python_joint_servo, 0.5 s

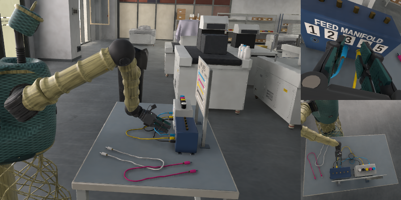R joints 125 19 33 118 39 72 138, 811 -156 104, 83 -32 -46, -35 -94 0, 32. Torso joints 588. Base. Camera 265 -1497 726, 30 91 -30, 95 -30 3
arm.servo_j([2.177, 0.337, 0.578, 2.068, 0.679, 1.254, 2.408])
arm.gripper.move(0.032)
torso.move(0.588)
base.move(0.000, 0.000, 0.000)

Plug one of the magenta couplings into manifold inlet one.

arm.servo_j([2.364, 0.555, 0.455, 2.216, 0.564, 1.103, 2.288])
